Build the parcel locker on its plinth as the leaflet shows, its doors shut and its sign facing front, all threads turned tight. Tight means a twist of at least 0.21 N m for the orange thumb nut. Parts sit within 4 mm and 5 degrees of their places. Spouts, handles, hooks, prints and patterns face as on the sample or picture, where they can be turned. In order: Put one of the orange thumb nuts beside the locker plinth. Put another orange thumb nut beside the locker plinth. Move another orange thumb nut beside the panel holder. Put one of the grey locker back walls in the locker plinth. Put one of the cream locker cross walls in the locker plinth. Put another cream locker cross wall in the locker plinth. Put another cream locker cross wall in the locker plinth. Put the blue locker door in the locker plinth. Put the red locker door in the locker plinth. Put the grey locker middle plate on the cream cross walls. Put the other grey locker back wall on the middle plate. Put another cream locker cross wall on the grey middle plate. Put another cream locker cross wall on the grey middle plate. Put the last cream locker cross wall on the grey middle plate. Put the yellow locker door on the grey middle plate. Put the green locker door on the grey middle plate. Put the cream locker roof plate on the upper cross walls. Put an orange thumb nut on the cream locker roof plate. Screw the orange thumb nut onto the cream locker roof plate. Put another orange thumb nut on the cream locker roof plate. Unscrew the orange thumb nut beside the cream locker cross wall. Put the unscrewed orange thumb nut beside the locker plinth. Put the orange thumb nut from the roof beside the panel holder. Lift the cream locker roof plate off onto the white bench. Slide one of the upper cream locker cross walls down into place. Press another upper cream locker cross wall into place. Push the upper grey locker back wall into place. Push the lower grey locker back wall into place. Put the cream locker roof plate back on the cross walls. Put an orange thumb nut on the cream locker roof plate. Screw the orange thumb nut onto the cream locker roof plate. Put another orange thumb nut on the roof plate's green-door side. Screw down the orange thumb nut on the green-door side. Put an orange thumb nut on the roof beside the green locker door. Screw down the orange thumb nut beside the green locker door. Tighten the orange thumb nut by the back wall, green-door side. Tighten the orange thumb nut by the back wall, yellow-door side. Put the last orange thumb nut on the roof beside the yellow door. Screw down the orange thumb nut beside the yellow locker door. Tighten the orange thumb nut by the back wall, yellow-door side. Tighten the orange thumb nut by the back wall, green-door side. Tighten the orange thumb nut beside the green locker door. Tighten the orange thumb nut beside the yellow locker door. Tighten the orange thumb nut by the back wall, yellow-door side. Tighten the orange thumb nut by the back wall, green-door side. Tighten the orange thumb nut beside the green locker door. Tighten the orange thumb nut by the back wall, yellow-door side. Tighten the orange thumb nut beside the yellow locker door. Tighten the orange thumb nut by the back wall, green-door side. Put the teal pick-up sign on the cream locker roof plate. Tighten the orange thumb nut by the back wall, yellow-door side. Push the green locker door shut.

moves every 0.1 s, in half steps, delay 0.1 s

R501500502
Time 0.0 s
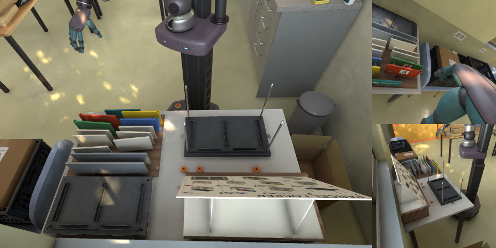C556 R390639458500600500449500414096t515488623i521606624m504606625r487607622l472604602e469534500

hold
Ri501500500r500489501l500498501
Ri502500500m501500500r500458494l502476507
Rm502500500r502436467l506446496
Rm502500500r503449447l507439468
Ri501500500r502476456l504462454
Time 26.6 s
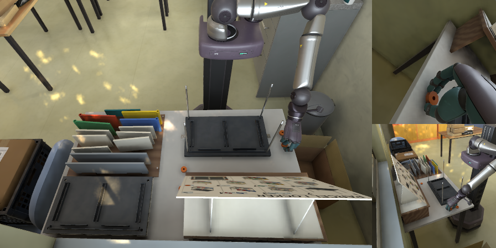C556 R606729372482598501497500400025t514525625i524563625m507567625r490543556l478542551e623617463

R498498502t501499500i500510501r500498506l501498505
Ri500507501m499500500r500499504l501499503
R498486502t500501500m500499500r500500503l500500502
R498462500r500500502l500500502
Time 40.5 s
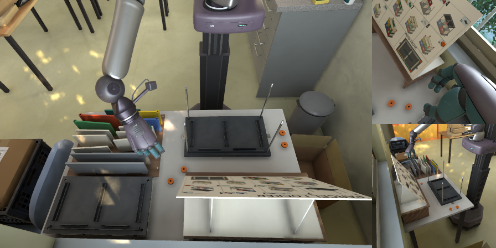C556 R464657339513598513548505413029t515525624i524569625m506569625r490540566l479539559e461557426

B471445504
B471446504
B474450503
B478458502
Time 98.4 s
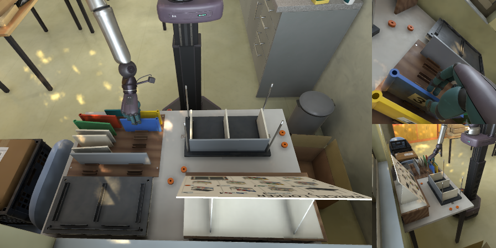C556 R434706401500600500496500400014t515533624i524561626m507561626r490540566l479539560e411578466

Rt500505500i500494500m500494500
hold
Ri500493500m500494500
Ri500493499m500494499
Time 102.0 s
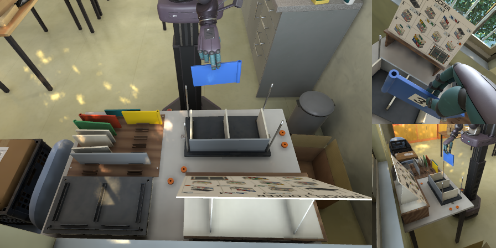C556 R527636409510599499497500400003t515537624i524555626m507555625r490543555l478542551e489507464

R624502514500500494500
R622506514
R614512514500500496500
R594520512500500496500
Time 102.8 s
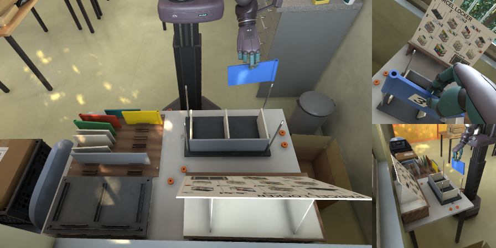C556 R558641412514599500497500400003t515537624i524555626m507555625r490543555l478542551e503515450

hold
hold
hold
hold
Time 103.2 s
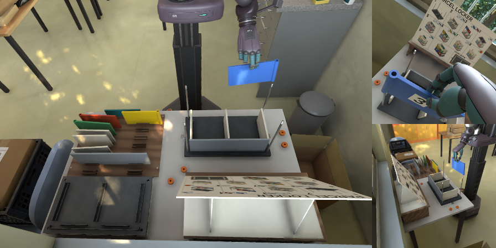C556 R558641412514599500497500400003t515537624i524555626m507555625r490543555l478542551e503515450

hold
R494498502
hold
hold
hold
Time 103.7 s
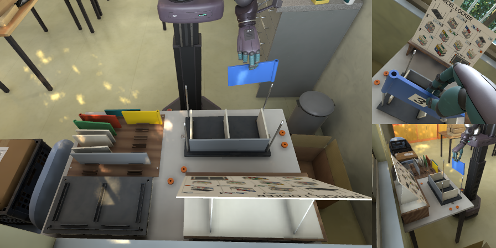C556 R557641412514599500497500400003t515537624i524555626m507555625r490543555l478542551e503515450

hold
R498502502
R498504502498502498500
R498508502496504496500
R498508504496504496500
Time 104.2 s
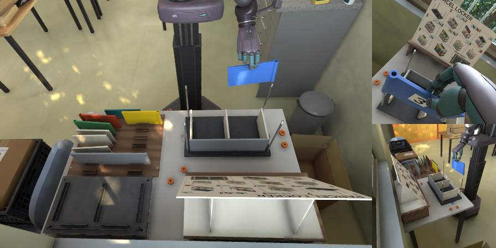C556 R557642411514599499496500400003t515537624i524555626m507555625r490543555l478542551e503516449

R498510504498504496500
R498510504
R498510502
R496510502
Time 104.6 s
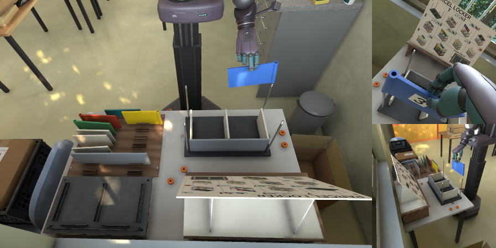C556 R557644412516599498494499400003t515537624i524555626m507555625r490543555l478542551e504518447

R498508502
R498508502
R500506502498500500500
R502504502
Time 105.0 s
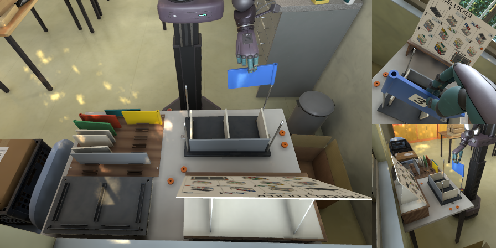C556 R557646412516599498494499400003t515537624i524555626m507555625r490543555l478542551e505519445

R504502502500500504500
R506498502500500508500
R510496502500500512500
R512494502500500514500t502513495m499495498
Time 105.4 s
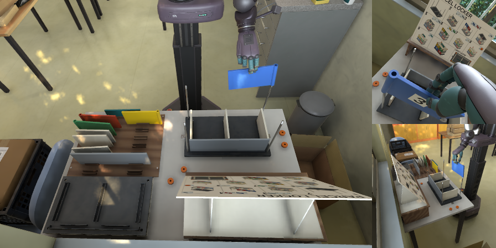C556 R558646412514599497494498400003t515537624i524555626m507555625r490543555l478542551e507520445

R508494502
hold
R500496502500500502500
hold
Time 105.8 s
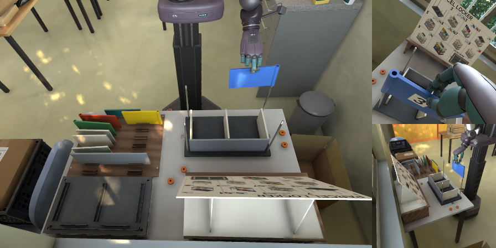C556 R560646412508600497494498400003t515537624i524555626m506556625r490543555l478542551e509520446

hold
hold
R500500502498500506500
R502504504496500510500
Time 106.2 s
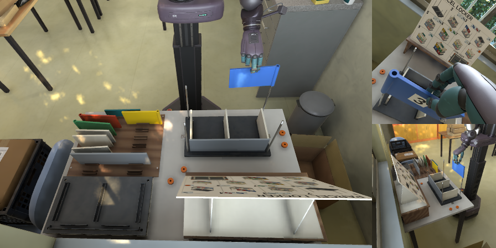C556 R560646411508600497494498400003t515537624i524555626m506556625r490543555l478542551e509520446

R504512504496500512500
R502518504
R500516502
R498508502
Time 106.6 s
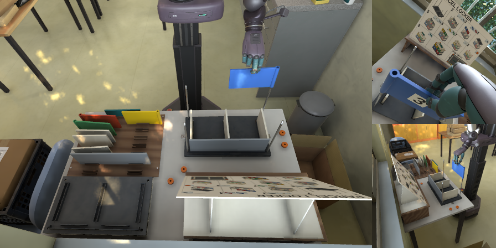C556 R560648412502600496494496400003t515538624i524555626m506556626r490543555l478542551e513522444

hold
hold
hold
hold
R502502502498500504500
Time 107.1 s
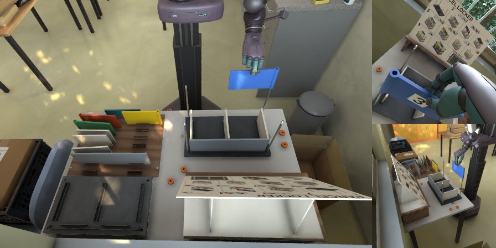C556 R560649412502600495494496400003t515538624i524555626m506556626r490543555l478542551e513523444

R506508502498500506500
R506528502498500506500
R502550502
R498574502
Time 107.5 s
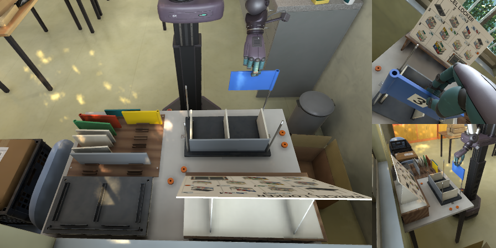C556 R561653412499600495494494400003t515538624i524555626m506556626r490543555l478542551e517526441

R498590502
R498600504e541590443
R498604504
R498606504
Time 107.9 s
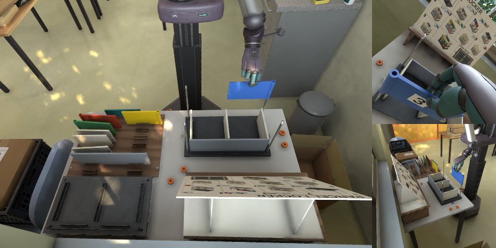C556 R562667411499600495494494400003t515538624i524555626m506556626r490543555l478542551e522536434

R496606502
R498606502t501512496
R498604502
R498600504
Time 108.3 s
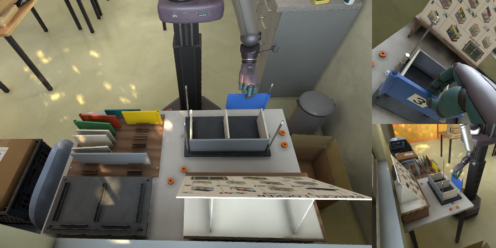C556 R562687411499600495494494400003t514537624i524555626m506556626r490543555l478542551e530557425

R498594504
R498574502
R498552502
R498528502
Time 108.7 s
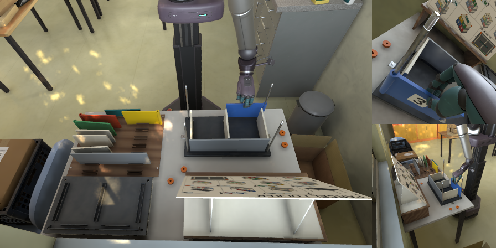C556 R561701412499600495494494400003t514537624i524555626m506556626r490543555l478542551e534568423

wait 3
Rt501509497i499494498m500496498
Rt500503499i500498499m500498499
Rt500499500i500501500m500501500
Rt500497500i500503500m500503500
Rt500496500i500504500m500505500
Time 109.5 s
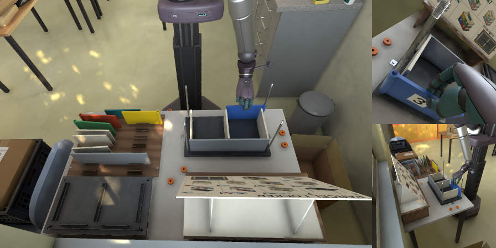C556 R561703412499600494494494400006t514536624i524556626m506557626r490543555l478542551e535571423

hold
Rt500499500i500504500r500498502l500499502
Rt501500500r500499503l500499503
R498494502r500498507l501498506
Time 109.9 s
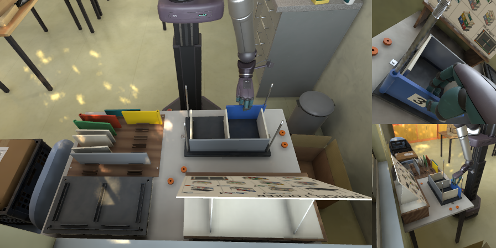C556 R561703412499600494494494400013t514533624i524560626m506561626r490543556l478542551e535571423

R498470502r500499504l501499504
R496442500r500497504
R492406500i500499500r500498503l500500502e472414511
R484382502r500499503e458390517
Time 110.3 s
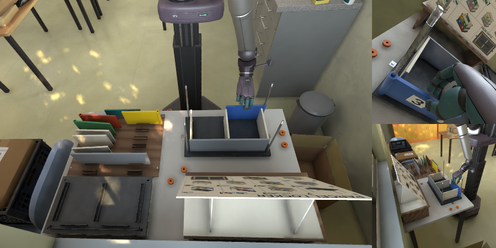C556 R561698412499600494494494400014t515533624i524562626m506561626r490540562l478540556e533564424

R468368503
R452368503r500501502l500500502
R432378501
R414390500
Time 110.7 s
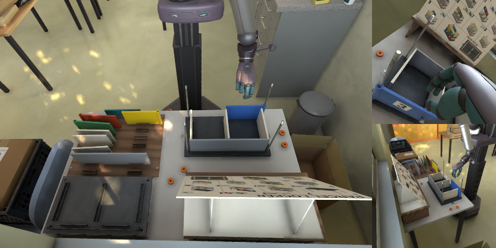C556 R556676412499600494494494400013t515533624i524561626m506561626r490540565l478540559e522543429

R396408500l501499501
R382424500
R370442500
R364456501502502500500e399442538
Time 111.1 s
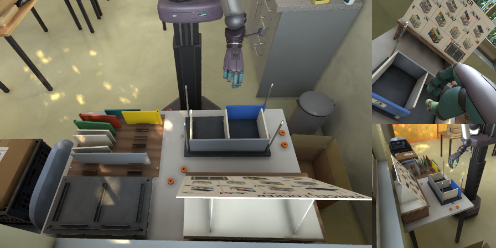C556 R539661411499600494494494400013t515533624i524561626m506561626r490540566l479539560e507527437

R360470501
R358480501
R356490501502500500500
R356496501
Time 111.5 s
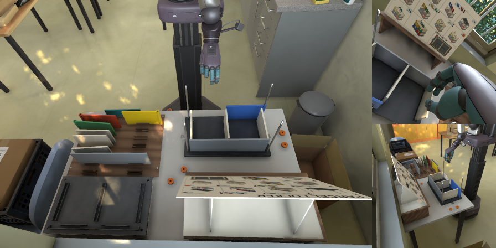C556 R519656411499600495494495400013t515533624i524561626m506561626r490540566l479539560e494521441

R356504501502500500500
R358508501502502500500
R358514501e381510530
R358518501e379516534
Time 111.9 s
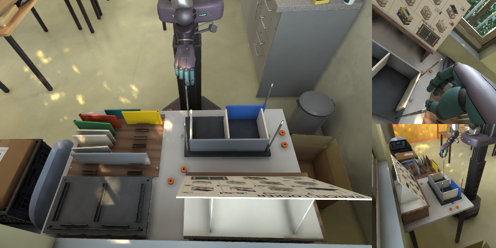C556 R492657410499600497493496400013t515533624i524561626m506561626r490540566l479539560e472520446

R358520499
R358522499500500500500
R360526499502500500500
R362528501
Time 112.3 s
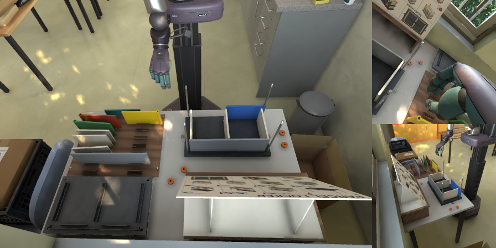C556 R468660410499600497493497400013t515533624i524561626m506561626r490540566l479539560e452524453

R362528501
R364528501500502500500
R366530501
R368532500500502500500
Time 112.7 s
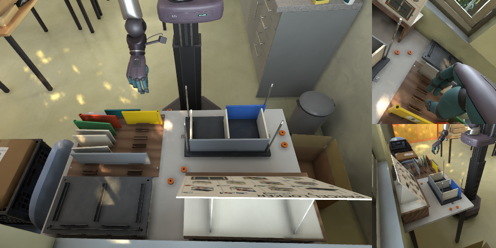C556 R445665410500600498492498400013t515533624i524561626m506561626r490540566l479539560e436531463

R370534500
R370536500502500500500
R374538502
R374540502
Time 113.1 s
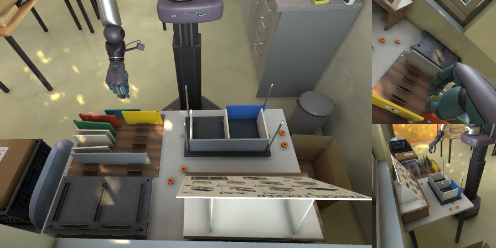C556 R423672409500600499492499400013t515533624i524561626m506561626r490540566l479539560e420543478

R378544502500502500500
R378546500e432654629
R384552502e452658605
R390558500500502500500e471652577
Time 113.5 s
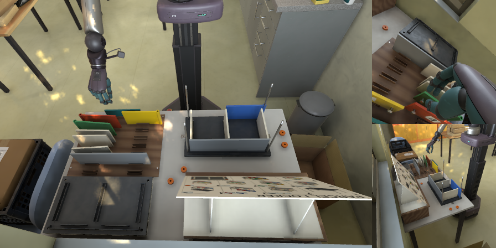C556 R402679409500600500492500400013t515533624i524561626m506561626r490540566l479539560e407567500

R402568500e483650550
R414576500
R436580501
R460574501500500502500
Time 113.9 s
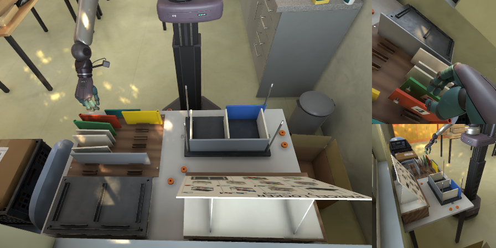C556 R385691409501600500491500400013t515533624i524561626m506561626r490540566l479539560e405591506

R482550500
hold
hold
R500500502
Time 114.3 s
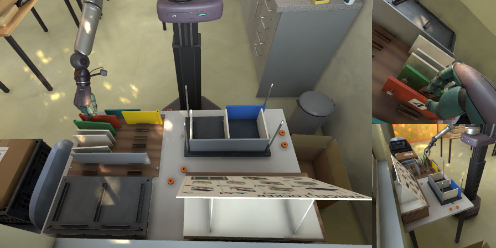C556 R381699409500600500491500400013t515533624i524561626m506561626r490540566l479539560e406598505

hold
hold
R504508500
R506518500
R508526500
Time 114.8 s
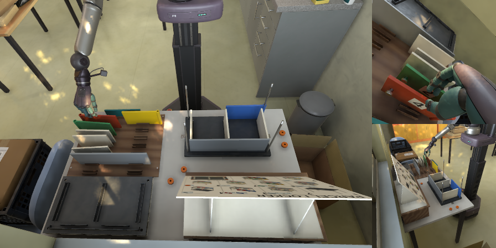C556 R381700409500600500491500400013t515533624i524561626m506561626r490540566l479539560e406599505

R506528500
R504526500
R502524500
hold
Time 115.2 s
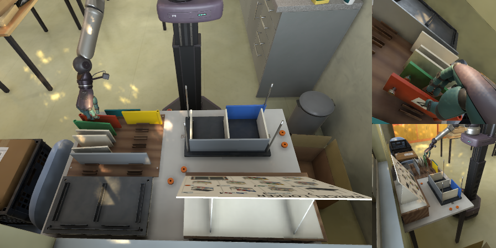C556 R382705409500600500491500400013t515533624i524561626m506561626r490540566l479539560e406603504

R502508502
hold
hold
hold
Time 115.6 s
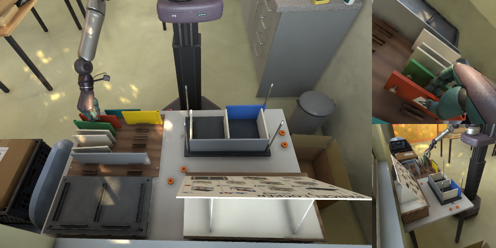C556 R382707409500600500491500400013t515533624i524561626m506561626r490540566l479539560e406604504

R502498500
hold
R504498500
R506498500
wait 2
R504498500
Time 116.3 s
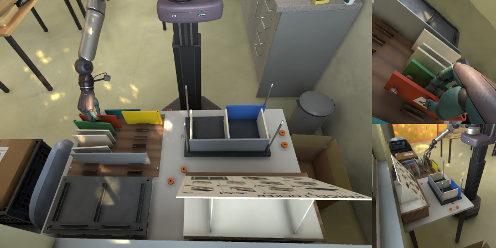C556 R382707409500600500491500400013t515533624i524561626m506561626r490540566l479539560e406603504

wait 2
R502498500t500502501i500495500m500496500
Rt500504501i500494500m500494500
Rt500504500i500493499
Rt500506499i499493499m500494499
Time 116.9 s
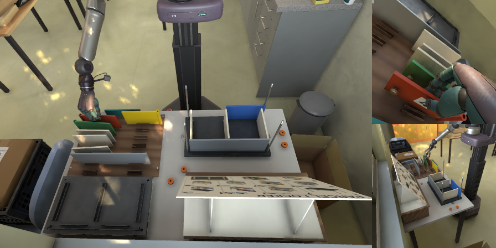C556 R382706409500600500491500400006t515535625i524556626m506556626r490540566l479539560e406603504

Rt500502499i499498499
Rt501507498i499497499m500498499l500500499
Rt501513496i499495498m500497498r500500497l500500498
Rt502516495i498494498m499495497l501500497
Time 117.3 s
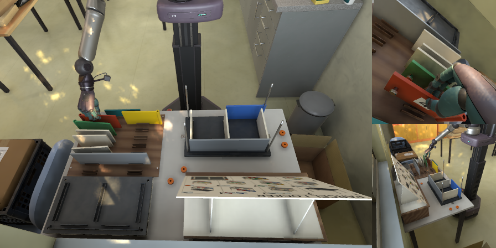C556 R382706409500600500491500400004t515536625i524555626m507555626r490540565l479539559e406603504

R502496502i498493497r500500497
R502476502t501514495i498492497m499493497r500500497l501501497
R502446502e494458508
R504408500r500500497l500500498e492430514
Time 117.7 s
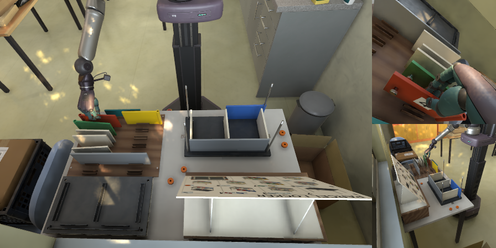C556 R383704409500600500491500400003t515537624i524555626m506555626r491540561l479540556e406600504

R510380500r500500497l500500498
R524366502
R540362503r499501497l500501498
R562370503
